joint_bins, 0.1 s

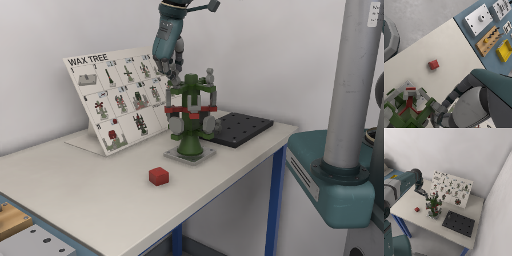R joints -63 16 95 56 -82, 315 439 1051, 57 -19 -80, -59 58 -56, 5, tips 16 32 124, 16 59 126, 7 44 66. Torso joints 580. Base. Camera -572 439 1220, 94 -5 -34, -5 -100 1

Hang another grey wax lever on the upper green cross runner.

128 128 128 128 128 20 128 126 128 128 130 128 128 128 128 128 128 128 128
